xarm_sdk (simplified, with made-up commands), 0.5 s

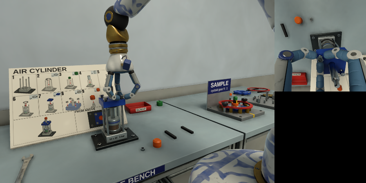R 487 129 1002, 0 0 -100, 65 76 0, 19, tips 0 -17 133, 16 9 133, -15 8 133. Base. Camera 25 334 1126, 85 -49 -20, -51 -86 -4
arm.set_servo_cartesian([487.2, 128.6, 1001.6, -179.8, 0.0, 139.2])
arm.set_gripper_position(114)
arm.move_thumb(0.0, -17.4, 132.7)
arm.move_index(15.6, 8.5, 132.6)
arm.move_middle(-15.2, 8.3, 132.6)
base.move(0.0, 0.0, 0.0)

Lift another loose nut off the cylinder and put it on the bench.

arm.set_servo_cartesian([487.1, 128.6, 1001.6, -179.8, 0.0, 139.2])
arm.set_gripper_position(0)
arm.move_thumb(0.0, -12.1, 131.5)
arm.move_index(10.0, 6.1, 131.5)
arm.move_middle(-9.8, 5.5, 131.5)
base.move(-0.1, 0.0, 0.0)
